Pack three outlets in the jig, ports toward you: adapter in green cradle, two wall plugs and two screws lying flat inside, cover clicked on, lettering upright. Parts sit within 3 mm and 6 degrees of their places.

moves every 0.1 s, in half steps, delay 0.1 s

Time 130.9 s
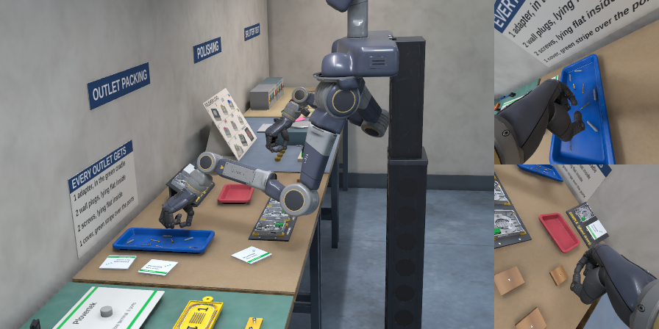C516 R521653832500600500405500469000t517539606i519551607m506543569r490541561l479540555e613623816 L436674697499600500598501521005t518468606i518438608m506457574r490460566l479461559e530641661

L491498496
Rt500502499
hold
Ri500498499 L502504500
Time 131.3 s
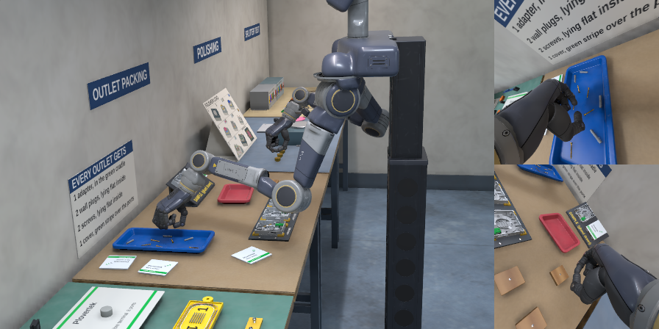C516 R521653832500600500405500469000t517539606i519551607m506543569r490541561l479540555e614623816 L433674696500600500596500527005t518468606i518438608m506457574r490460566l479461559e525639662

L500520502500502500500
L501538506500504500500
L501544506500504500500
L502540502
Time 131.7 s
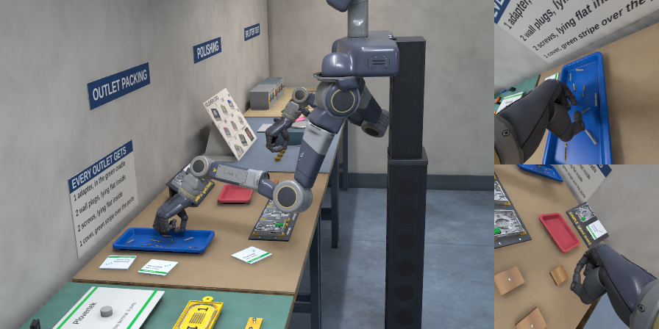C516 R521653832500600500405500469000t517539606i519551607m506543569r490541561l479540555e613623816 L433679697500600500597500525005t518468606i518438608m506457574r490460566l479461559e526639662

L502530500
L502520500
hold
Li499499500
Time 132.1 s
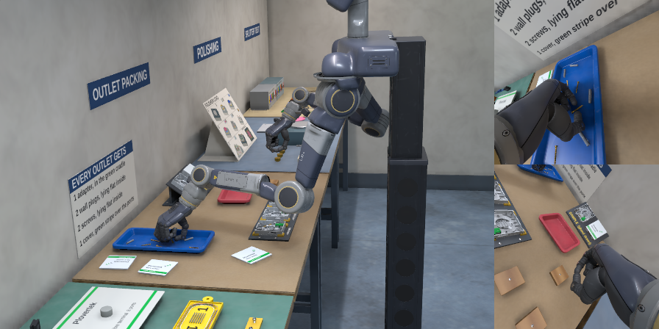C516 R521653832500600500405500469000t517539606i519551607m506543569r490541561l479540555e613623816 L433685697500600500597500525005t518468606i518439607m506457574r490460566l479461559e527640663

Lt500497500i500503500
L502502498t500495500i500504501
hold
Li500504500
Li501505500
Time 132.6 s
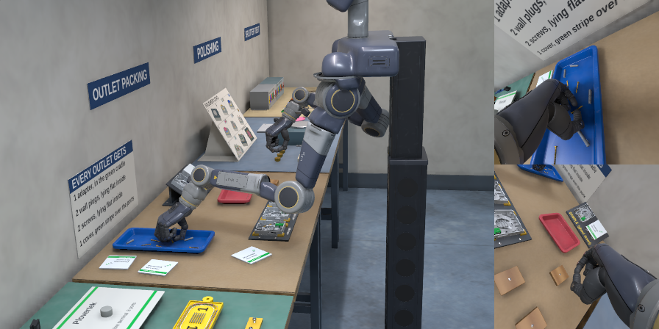C516 R521653832500600500405500469000t517539606i519551607m506543569r490541561l479540555e613623816 L433685697500600500597500525000t518464606i518442608m506457574r490460566l479461559e527640663

Lt500499500
Lt500498500i500504501
Lt500498500i500504500
Lt500501500i500499500
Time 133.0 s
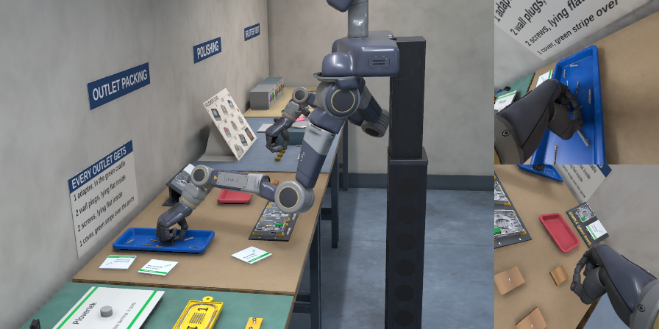C516 R521653832500600500405500469000t517539606i519551607m506543569r490541561l479540555e613623816 L433685697500600500597500525000t518462606i519446607m506457574r490460566l479461559e527640663

Lt500499499i500501499m500500499r500500499
Lt500497498i500503498m500500497r500500497l500500497
hold
Lm500500497r500500497
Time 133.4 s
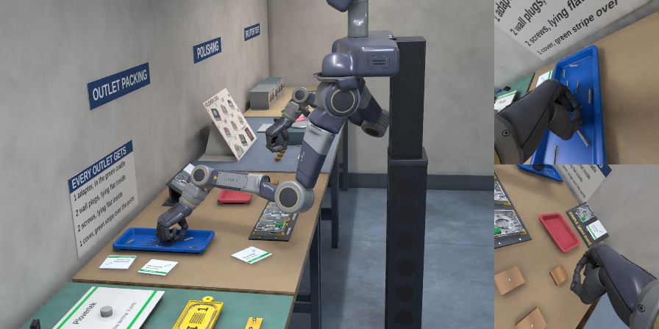C516 R521653832500600500405500469000t517539606i519551607m506543569r490541561l479540555e613623816 L433685697500600500597500525000t517462606i519447607m506457572r490460564l479461558e527640663

Lm500500497r500500497l501499498
Lm500500497l501499498
Lm500500497r500500497l501499498
L502494498m500500497r500499497l500500498
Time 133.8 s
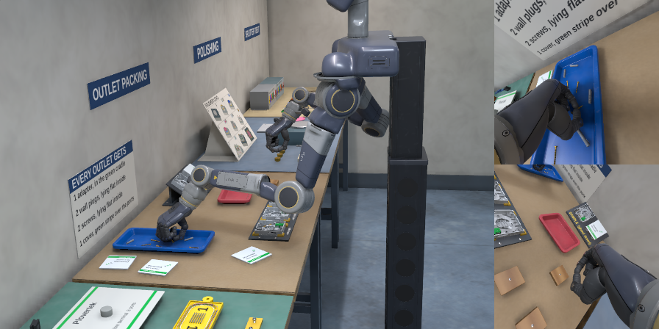C516 R521653832500600500405500469000t517539606i519551607m506543569r490541561l479540555e613623816 L433685697500600500597500525000t517462606i519447607m506456569r490460561l479460555e527640663

L502482498
L502468498m500499498l500499498
L502462498
L502474500m500499498r500499499
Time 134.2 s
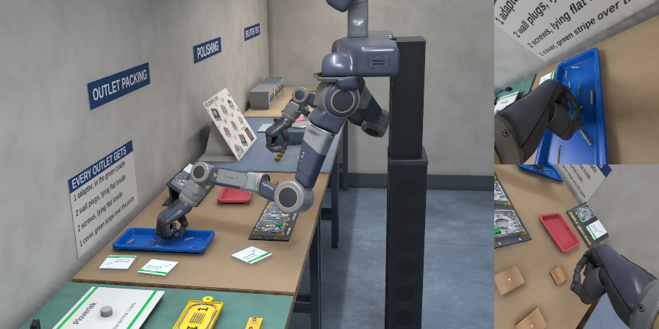C516 R521653832500600500405500469000t517539606i519551607m506543569r490541561l479540555e613623816 L433682697500600500597500525000t517462606i519447607m506456566r490459558l478460553e526639663

L502490500
hold
hold
L516478499500498502500
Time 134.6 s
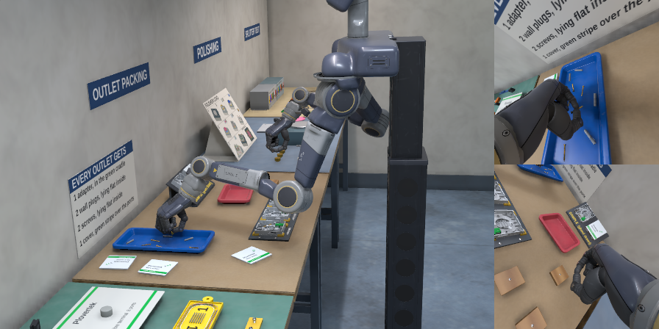C516 R521653832500600500405500469000t517539606i519551607m506543569r490541561l479540555e613623816 L433679697500600500597500525000t517462606i519447607m507455564r490458557l479459552e526639663

L537460501501494504500
L572470504501488506500
L603490509500482508500
L620500510500480510500
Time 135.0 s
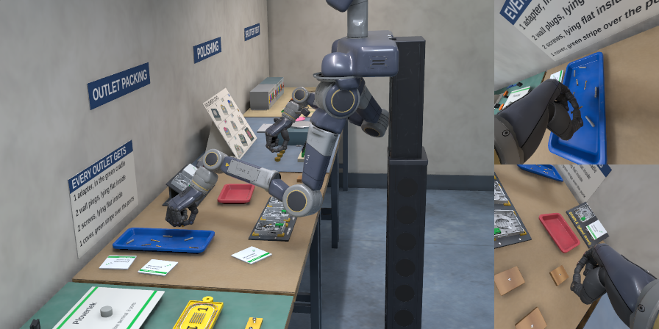C516 R521653832500600500405500469000t517539606i519551607m506543569r490541561l479540555e614623816 L444673698496600500595503531000t517462606i519447607m507455564r490458557l479459552e533642663

L622500509500478510500
L622502509500478510500
L622502509500478510500
L622502509498478511500
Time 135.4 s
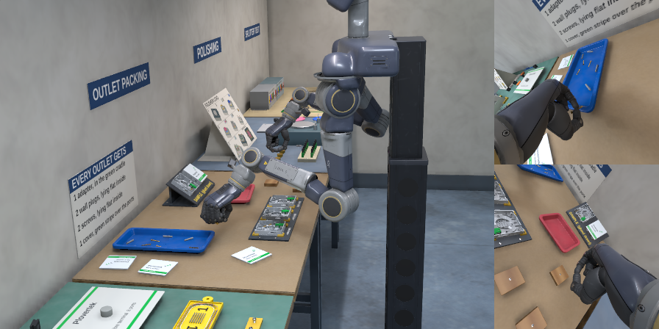C516 R521653832500600500405500469000t517539606i519551607m506543569r490541561l479540555e613623816 L470673700488599499588511546000t517462606i519447607m507455564r490458557l479459552e558647667

L622502509498478511500e614478511
L620502510498480511500e607472504
L614506509498480509500e589468495
L583524506497486507500
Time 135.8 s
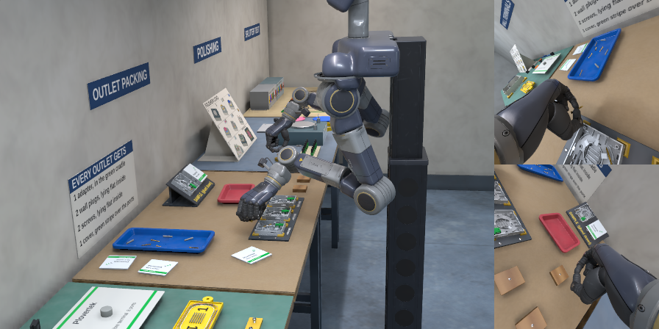C516 R521653832500600500405500469000t517539606i519551607m506543569r490541561l479540555e613623816 L496673702480598496578519559000t517462606i519447607m507455564r490458557l479459552e584643669

L545540503498492502500
L518540501
L506528499
L502514498500500500500
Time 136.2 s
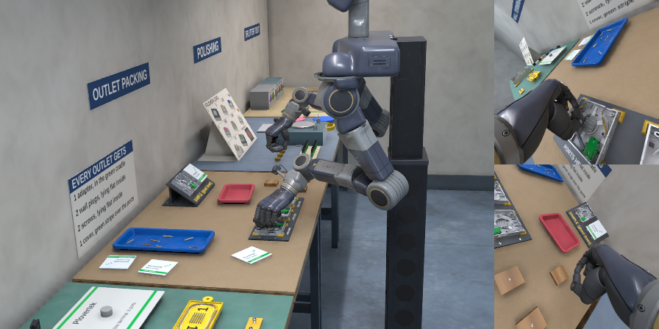C516 R521653832500600500405500469000t517539606i519551607m506543569r490541561l479540555e613623816 L505681703478597493575521563000t517462606i519447607m507455564r490458557l479459552e592638668

hold
hold
hold
L500500500
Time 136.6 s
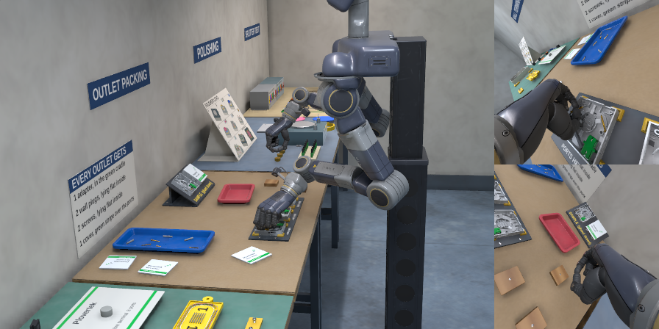C516 R521653832500600500405500469000t517539606i519551607m506543569r490541561l479540555e613623816 L505681703478597493575521563000t517462606i519447607m507455564r490458557l479459552e592638668

hold
Li501504498
hold
hold
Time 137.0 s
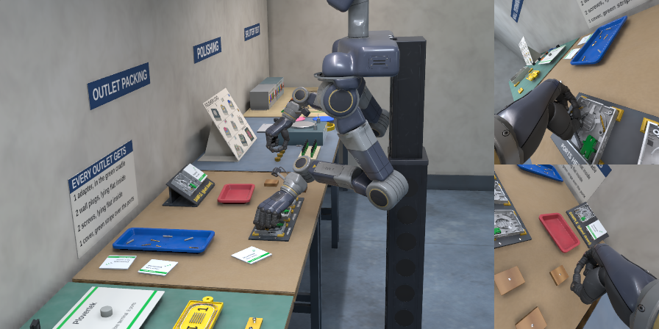C516 R521653832500600500405500469000t517539606i519551607m506543569r490541561l479540555e613623816 L505681703478597493575521563000t517462606i519447607m507455564r490458557l479459552e592639668

Lt500499500i500502499
Lt500500499i499500500
Lt500502500i500498500
Lt500503500i500497500
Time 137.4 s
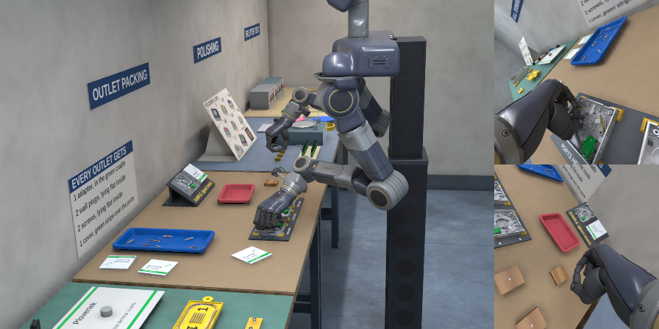C516 R521653832500600500405500469000t517539606i519551607m506543569r490541561l479540555e613623816 L505681703478597493575521563000t517462605i519447608m507455564r490458557l479459552e592639668

Lt500504501i499495500m500500501
Li499495500m500501505r500502503l500501502
Li499495500
Li499496501m500501503r500500502
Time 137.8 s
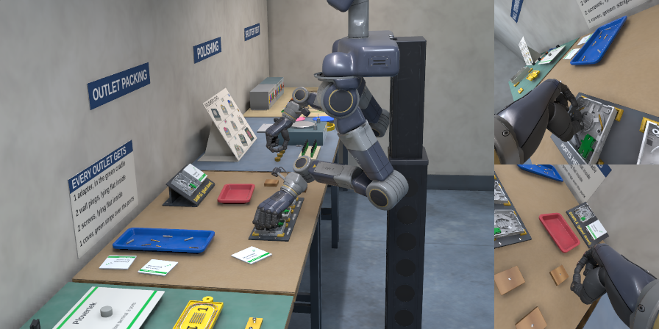C516 R521653832500600500405500469000t517539606i519551607m506543569r490541561l479540555e613623816 L505681703478597493575521563001t517466606i519443607m507456567r490460559l478459553e592639668

L497484496500502500500m500500501r500500502l500500502
L493454497500504500500
L466452494501524496500t500504500i499496500m500500502r500500502l501501502
L420476489502554489500r500500502l501501503
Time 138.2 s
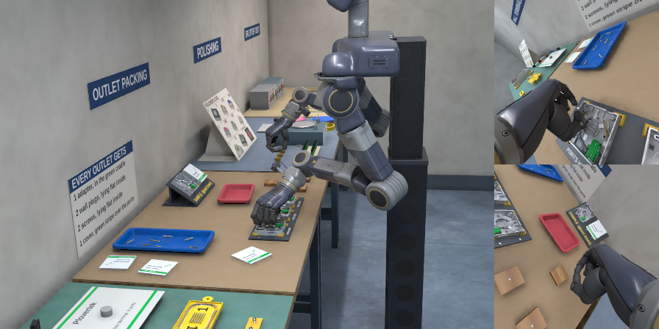C516 R521653832500600500405500469000t517539606i519551607m506543569r490541561l479540555e613623816 L503675703479598494577520560004t517466606i518439608m507456569r490460561l478460555e592639668

L391494486502572487500m500500502r500500502l501501503
L383498486500574488500m500500504r500500502l500500502
L386500487498574490500r500500502l500500502
L386500487498574490500r500500502
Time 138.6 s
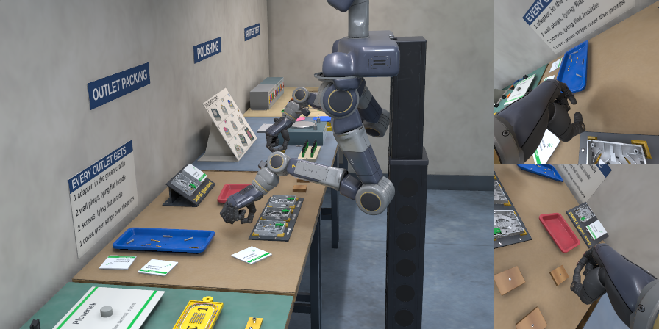C516 R521653832500600500405500469000t517539606i519551607m506543569r490541561l479540555e613623816 L478674701490599503599510507009t517470606i517435608m507457574r490460564l479461559e579644669

L386498487496574491500
L386498489495574493500
L390500489495572493500
L410498489495560495500
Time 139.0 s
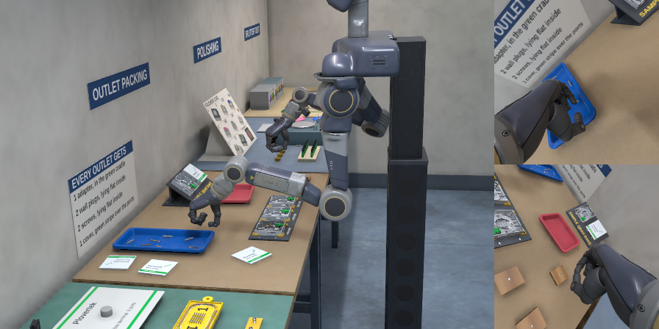C516 R521653832500600500405500469000t517539606i519551607m506543569r490541561l479540555e613623816 L456674699497600502591503459009t517470606i517435608m507457574r490460566l479461560e556647669

L437498492495542497500
L471500495498522498500
hold
hold
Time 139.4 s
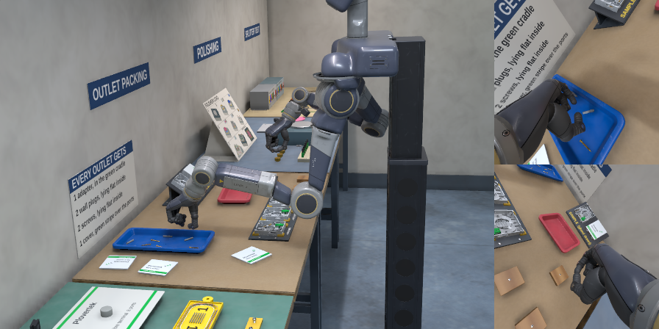C516 R521653832500600500405500469000t517539606i519551607m506543569r490541561l479540555e614623816 L445674698500600500577500436009t517470606i517435608m507457574r490460566l479461560e536643667

hold
L502522500500498500500
L503542504500496500500
L505546503
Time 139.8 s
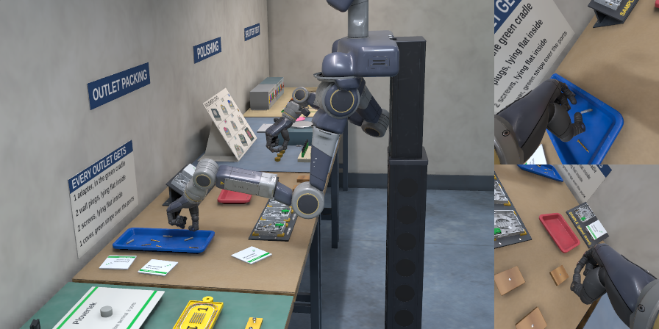C516 R521653832500600500405500469000t517539606i519551607m506543569r490541561l479540555e613623816 L445677698500600500578500437009t517470606i517435608m507456574r490460566l479461560e536644667

L504538501
L502526500
L500518498
hold
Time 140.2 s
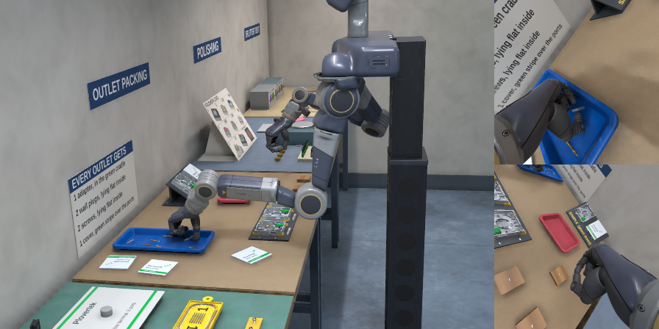C516 R521653832500600500405500469000t517539606i519551607m506543569r490541561l479540555e613623816 L445685699500600500578500438009t517470606i517435608m507457574r490460566l479461560e539644668

L502502498
Lt500496500i500504500
Lt500495500
Li500504500
Li500504501
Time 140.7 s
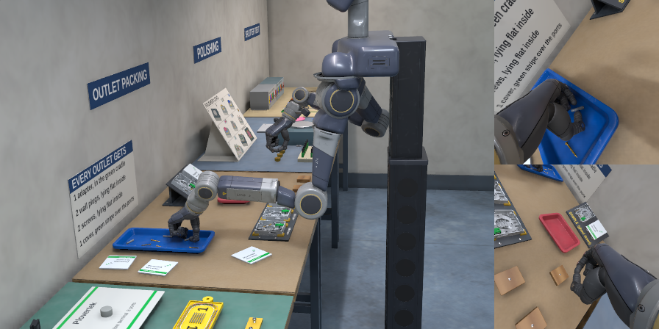C516 R521653832500600500405500469000t517539606i519551607m506543569r490541561l479540555e613623816 L445685699500600500578500438004t517467606i518439607m507457574r490460566l479461560e539644668

Li500504501
Lt500499500i500504500
Lt500498500i500505500
Lt500497500i500505500
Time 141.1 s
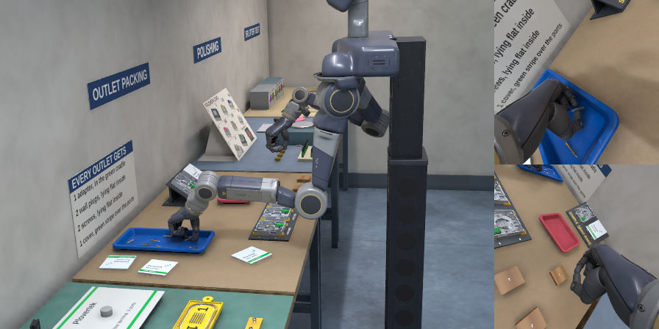C516 R521653832500600500405500469000t517539606i519551607m506543569r490541561l479540555e613623816 L445685699500600500578500438000t517464606i519443607m507457574r490460566l479461560e539644668

Lt500497500i500504500
Lt500502500i500499500
Lt500500499i500502499m500500499l500500499
Lt501498498i501503498m500500497r500500497l500500497
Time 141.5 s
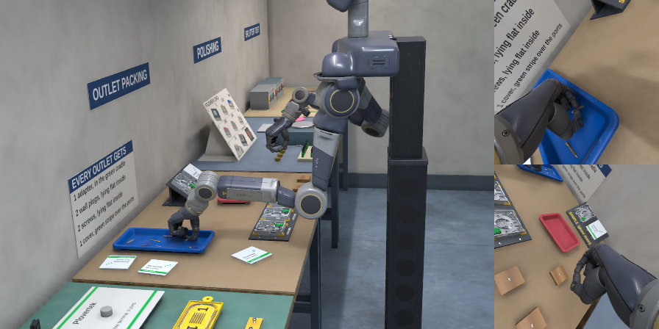C516 R521653832500600500405500469000t517539606i519551607m506543569r490541561l479540555e613623816 L445685699500600500578500438000t517463607i519446608m507456574r490460566l479461560e539644668

Lt501496498i501504499l501500497
Lm500500497r500500497
Lt500497499m500500497r500500497l501499498
Rt501503500 Lm500500497l500500498
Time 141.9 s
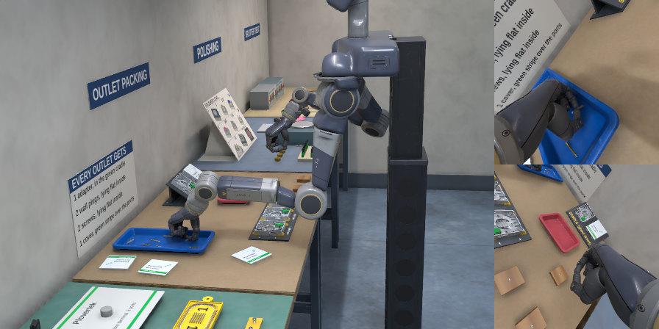C516 R521653832500600500405500469000t517539606i519551607m506543569r490541561l479540555e613623816 L445685699500600500578500438000t518463606i519447607m507456571r490460563l479461557e539644668

Lm500500497r500500497l500500498
Rt501502499 Lm500500497l500500498
L504494499
L504482499m500499498r499499498l500499498
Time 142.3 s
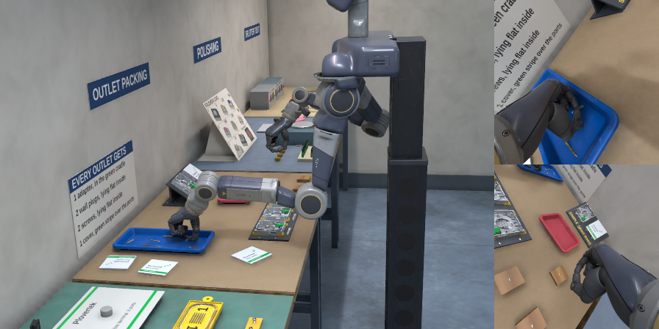C516 R521653832500600500405500469000t518540606i519551607m506543569r490541561l479540555e613623816 L445685699500600500578500438000t518463606i520447607m507456567r491460560l479460554e539644668

L502468498
L500462498
L500474498t500497499i500504498m500500499r500498499l500499500
Rt500501499
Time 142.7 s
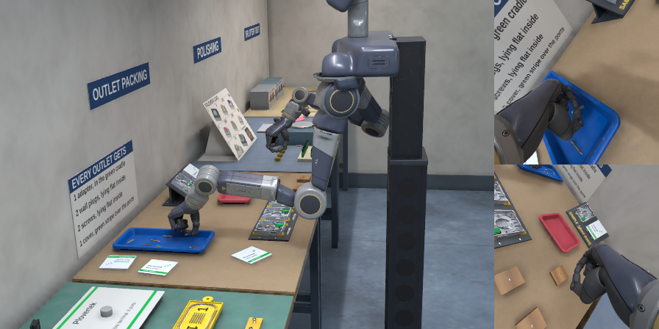C516 R521653832500600500405500469000t518540606i519551607m506543569r490541561l479540555e613623816 L445679699500600500578500438000t518463606i519447608m507455565r490459558l479459552e538644668

hold
hold
L515478505
L534460516499500496500
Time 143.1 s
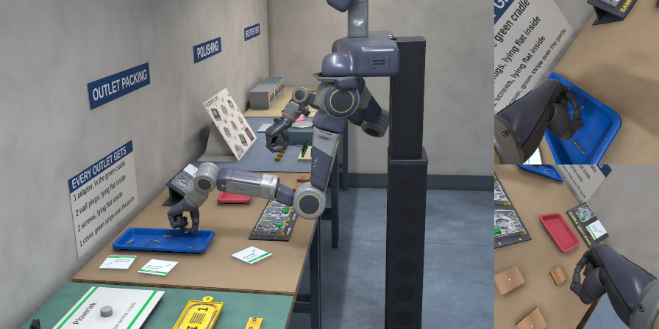C516 R521653832500600500405500469000t517539606i519551607m506543569r490541561l479540555e613623816 L445679699500600500578500438000t517463606i519447608m507455564r490458557l478459552e538644668

L565468532500498492500
L593490547500498490500
L606500555500498488500
L606500555499498486500
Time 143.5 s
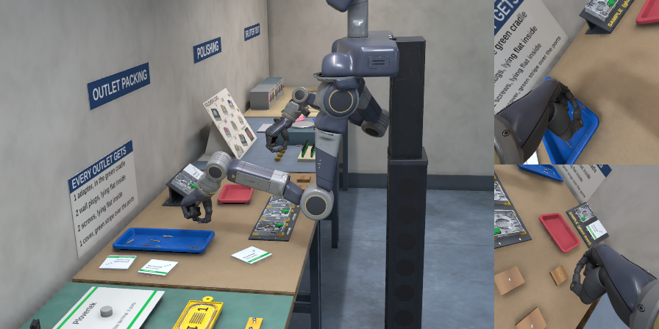C516 R521653832500600500405500469000t517539606i519551607m506543569r490541561l479540555e613623816 L461673707506600500579495439000t517463606i519447608m507455564r490458557l478459552e549646669

L604500553499498486500
L606500553499498486500
L606500555500498488500
L606500555500498488500
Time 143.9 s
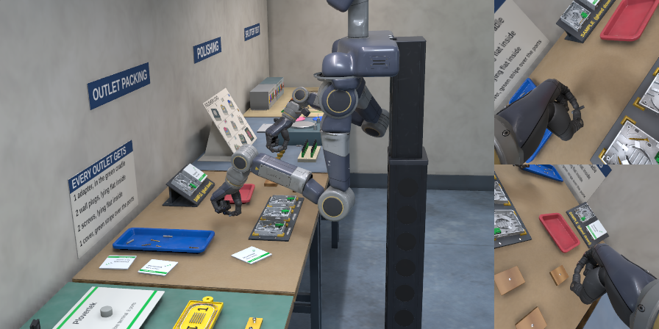C516 R521653832500600500405500469000t517539606i519551607m506543569r490541561l479540555e613623816 L482673718515599499579488440000t517463606i519447608m507455564r490458557l478459552e558647669

L606500553499498486500
L604500553499498486500
L604500553500498488500
L601504550500498488500
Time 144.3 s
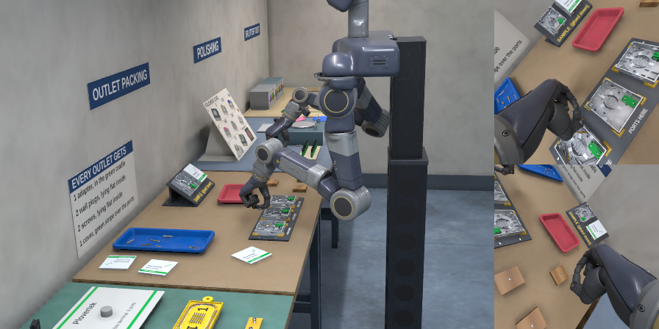C516 R521653832500600500405500469000t517539606i519551607m506543569r490541561l479540555e613623816 L508673732525597499579479442000t517463606i519447608m507455564r490458557l478459552e568646665

L574522537500498490500
L545538522
L520536508
L506526501i501504497
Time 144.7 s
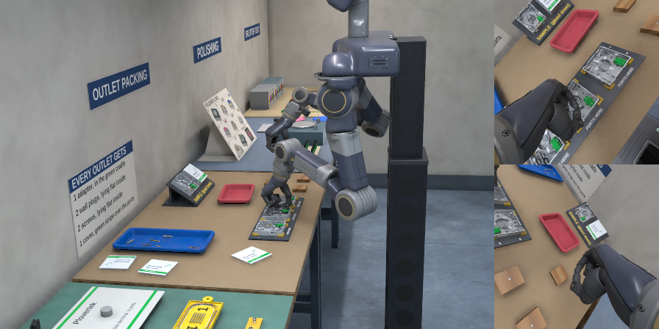C516 R521653832500600500405500469000t517539606i519551607m506543569r490541561l479540555e613623816 L522678739530595499578475443000t517463606i519447608m507456564r490458557l478459552e570646663

L500512498
hold
hold
Rt500502499 Lt500498500
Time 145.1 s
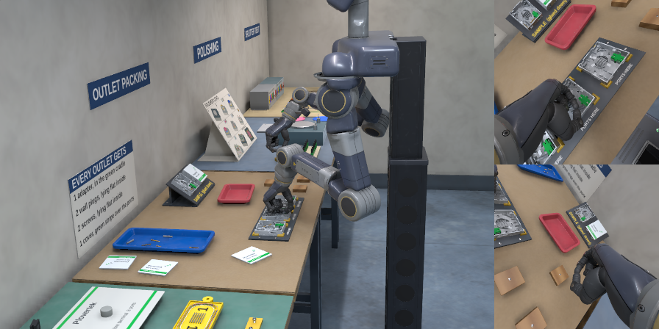C516 R521653832500600500405500469000t517539606i519551607m506543569r490541561l479540555e613623816 L523681739530595499578475443000t517463606i519447608m507456564r490458557l478459552e572645663

L502500498t500499500i500501499
Lt500501500i500499500
Lt500502500i500498500
Lt500504500i500496500
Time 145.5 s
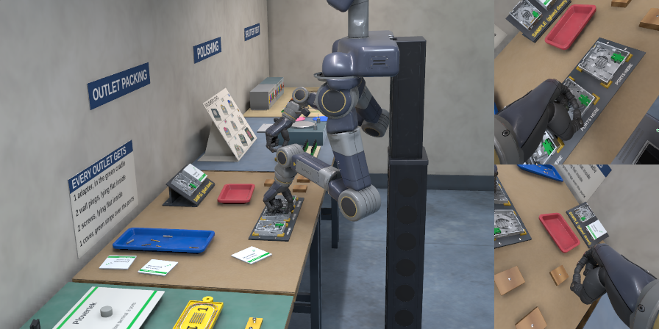C516 R521653832500600500405500469000t517539606i519551607m506543569r490541561l479540555e613623816 L523681739530595499578475443000t517463606i519447608m507456564r490458557l478459552e572645663

Lt500504500i499494500m500500502r500501501l500501501
Lt500501500i499495500m500501505r500500502l501502503
Lm500501507r500503504l500501502
L500494498m500500506r500501506l500500502
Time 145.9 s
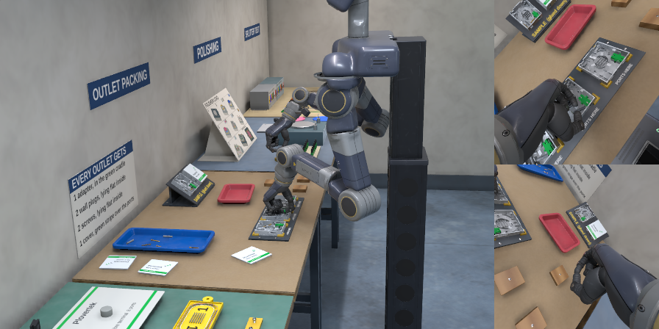C516 R521653832500600500405500469000t517539606i519551607m506543569r490541561l479540555e613623816 L523681739530595499578475443003t517467606i518441608m507456567r490458558l478460554e572645663

L497470496m499500504l500500502
L488448492t500504500i499496500r500499503
L453460477501502504500t500508501i499492500m500500502r500500502l500500502
L415484459499506506500
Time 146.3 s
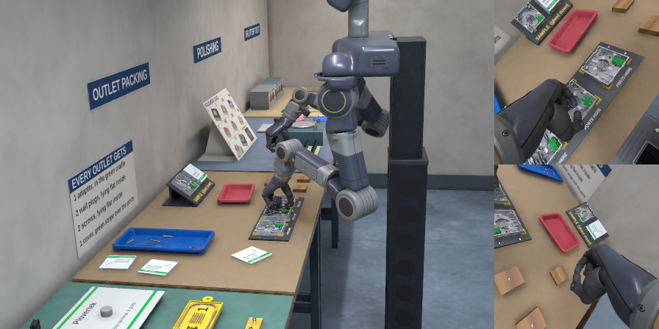C516 R521653832500600500405500469000t517539606i519551607m506543569r490541561l479540555e613623816 L520674738530595499578475443006t517468606i518438608m506457573r490459564l478460556e568646665

L399496452500508508500t500504500m500500501l500500502
L395500451502506508500r500500501
L395500451502506508500
L397500451502506510500
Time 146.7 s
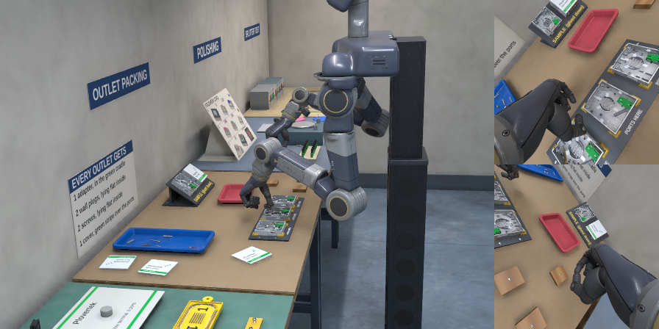C516 R521653832500600500405500469000t517539606i519551607m506543569r490541561l479540555e613623816 L501673729525597498577479439014t517474607i517432608m506457574r490460566l478460558e562647668

L397500451502506510500l501501501
L397500451502506510500
L397498451500506510500e432492495
L397500451500506510500
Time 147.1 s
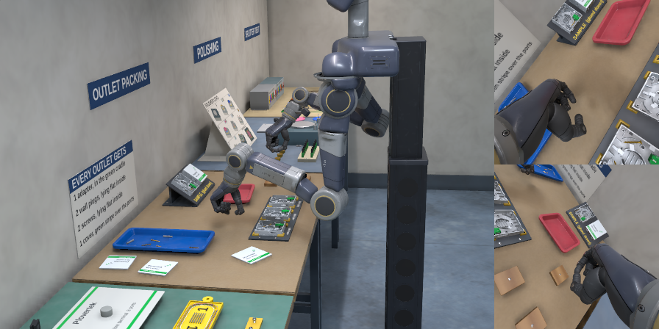C516 R521653832500600500405500469000t517539606i519551607m506543569r490541561l479540555e613623816 L477674719519598498575485435014t517474606i517432608m506457574r490460566l479461559e550647670

L396500449502506510500
L397500451502506510500
L397498453502506510500
L399498452502506510500
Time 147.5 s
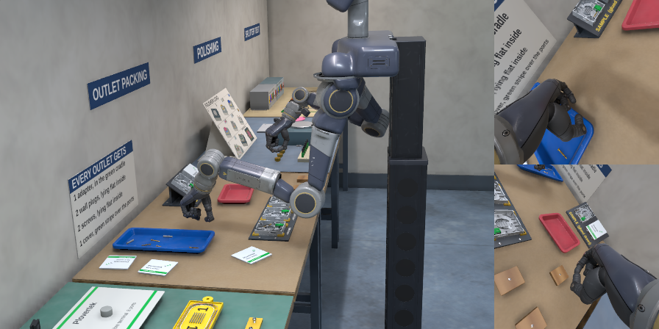C516 R521653832500600500405500469000t517539606i519551607m506543569r490541561l479540555e613623816 L453674709512599498572490432014t517474606i517432608m506457574r490460566l479461560e534643668

Rt500503499i500498499 L399500450502506510500
L397500451502504510500
Rt501502499 L399498452502504510500
L406498455502506510500
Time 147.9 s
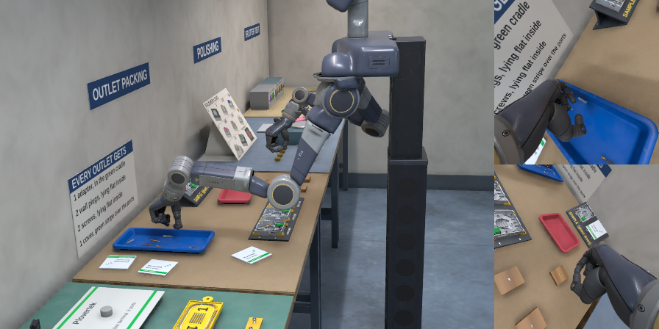C516 R521653832500600500405500469000t517540606i519551607m506543569r490541561l479540555e614623816 L427674697505600499569496428014t517474606i517432608m506457574r490460566l479461560e513632664

L426500463502504508500
L448500475501502506500
L475500488
L495498497
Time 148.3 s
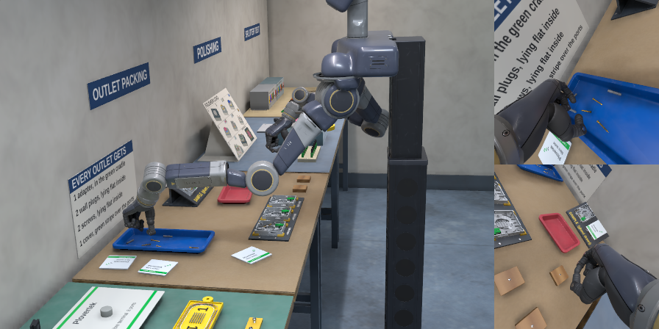C516 R521653832500600500405500469000t518540606i519551607m506543569r490541561l479540555e614623816 L413674690501600500567500426014t517474606i517432608m506457574r490460566l479461560e504624664

hold
hold
L507522503
L509542506
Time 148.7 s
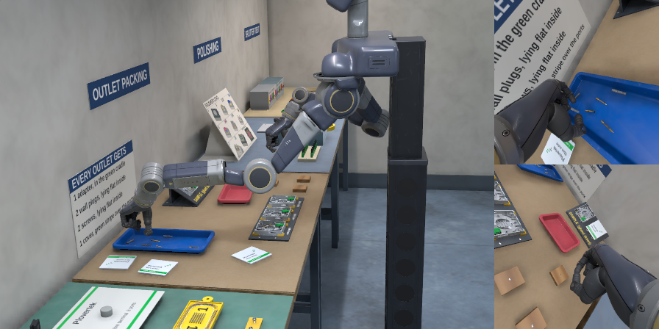C516 R521653832500600500405500469000t518540606i519551607m506543569r490541561l479540555e614623816 L412674690500600500567500426014t517474606i517432608m506457574r490460566l479461560e503623664

L507546507
Rt500501499i500499499 L505536503
L502526500
L502518498
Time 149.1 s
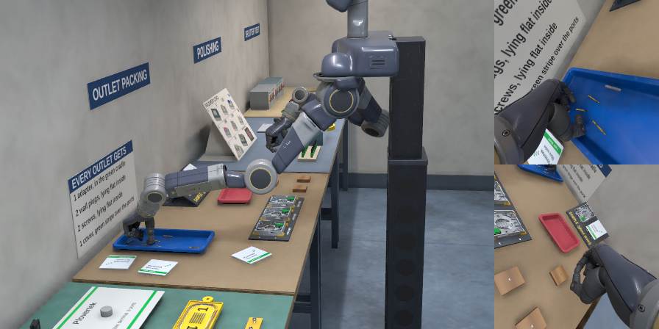C516 R521653832500600500405500469000t518539606i519551607m506543569r490541561l479540555e614623816 L413684691500600500567500426014t517474606i517432608m506457574r490460566l479461560e504624665

L502508498
hold
hold
Lt500496500i500504501
Lt500495500
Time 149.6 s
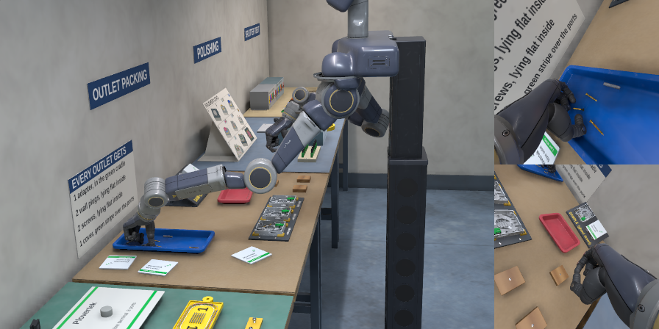C516 R521653832500600500405500469000t517539605i519551607m506543569r490541561l479540555e614623816 L413685691500600500567500426014t517474606i517432607m506457574r490460566l479461560e504624665

Li500505500
Rt500502500 Li500505500
Ri500498500 Li500505500
Lt500498500i500504501
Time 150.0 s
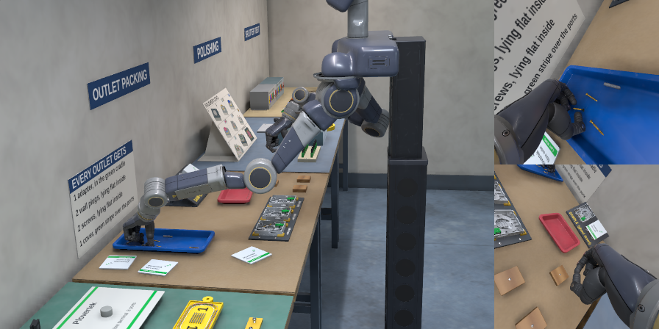C516 R521653832500600500405500469000t517539606i519551607m506543569r490541561l479540555e614623816 L412685691500600500567500426006t517469606i518438607m506457574r490460566l479461560e504624665

Lt500497500i500504500
Lt500497500i500504500
Lt500497500i500505500
Lt500497500
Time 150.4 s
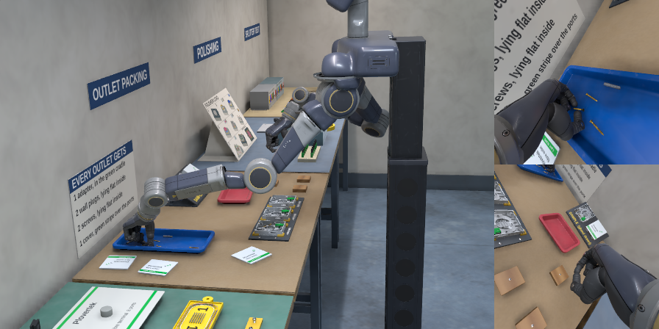C516 R521653832500600500405500469000t517539606i519551608m506543569r490541561l479540555e614623816 L412685691500600500567500426002t517466606i518442607m506457574r490460566l479461560e504624665

Lt500497500i500504501
Lt500497500i500504500
Lt500497500
Lt500496500i500502500
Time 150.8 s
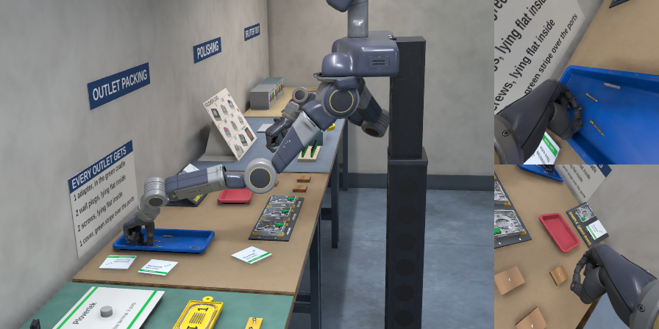C516 R521653832500600500405500469000t517539606i519551608m506543569r490541561l479540555e614623816 L412685691500600500567500426000t517462607i519447608m506457574r490460566l479461560e504624665

Lt500500499
Lt501498498i501503498m500500497r500500497l500500498
Li501504498
Lt501496498m500500497r500500497l501500497
